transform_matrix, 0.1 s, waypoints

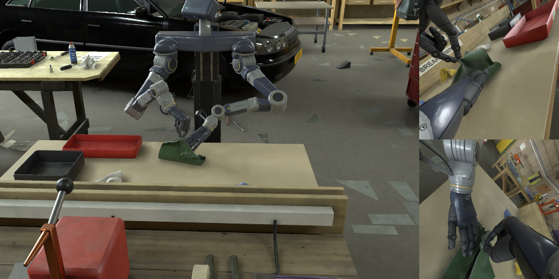R 494 -84 944, 20 -5 -98, 23 97 0, 0, tips 15 40 123, 16 54 124, 7 45 63, -11 43 56, -22 42 51. L 422 -45 816, 9 -22 -97, -77 60 -21, 30, tips 55 -104 75, 27 -143 97, 5 -155 101, -17 -145 97, -39 -123 85. Base. Camera 2239 151 1744, -90 -5 -43, -6 100 -1
right matrix: -0.951 0.231 0.205 0.494 0.225 0.973 -0.050 -0.084 -0.211 -0.002 -0.977 0.944; gripper: 0.000; thumb: 0.015 0.040 0.123; index: 0.016 0.054 0.124; middle: 0.007 0.045 0.063; ring: -0.011 0.043 0.056; little: -0.022 0.042 0.051
left matrix: -0.628 -0.773 0.089 0.422 -0.769 0.600 -0.222 -0.045 0.118 -0.207 -0.971 0.816; gripper: 0.030; thumb: 0.055 -0.104 0.075; index: 0.027 -0.143 0.097; middle: 0.005 -0.155 0.101; ring: -0.017 -0.145 0.097; little: -0.039 -0.123 0.085
base: 0.000 0.000 0.000

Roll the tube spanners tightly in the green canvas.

right matrix: -0.950 0.237 0.202 0.495 0.232 0.972 -0.047 -0.084 -0.207 0.002 -0.978 0.943; thumb: 0.019 0.063 0.113; index: 0.021 0.031 0.112; middle: 0.007 0.044 0.064; ring: -0.010 0.043 0.056
left matrix: -0.627 -0.775 0.082 0.424 -0.770 0.600 -0.219 -0.045 0.121 -0.201 -0.972 0.815; middle: 0.005 -0.154 0.101; ring: -0.018 -0.144 0.099
